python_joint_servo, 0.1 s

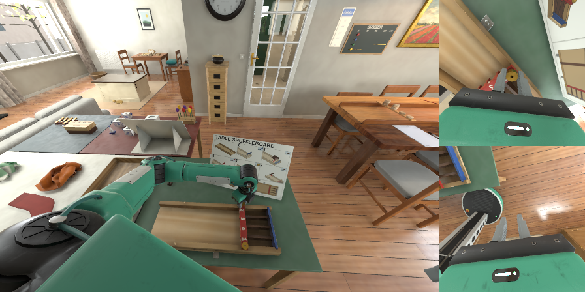R joints 62 80 -50 135 95 -102 31, 384 -358 340, 0 1 -100, 40 -92 -1, 24. L joints 53 30 -77 104 -122 91 132, 502 93 73, -1 1 -100, 89 -46 -2, 25. Torso joints 740. Base. Head 26 40. Camera 131 36 741, 69 33 -65, 43 -90 0
right.servo_j([1.084, 1.388, -0.879, 2.359, 1.660, -1.772, 0.544])
right.gripper.move(0.024)
left.servo_j([0.929, 0.526, -1.351, 1.807, -2.124, 1.587, 2.311])
left.gripper.move(0.025)
torso.move(0.740)
base.move(0.000, 0.000, 0.000)
head.move(0.449, 0.701)

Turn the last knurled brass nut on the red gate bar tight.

left.servo_j([0.948, 0.531, -1.375, 1.808, -2.112, 1.570, 2.206])
left.gripper.move(0.000)
head.move(0.447, 0.701)
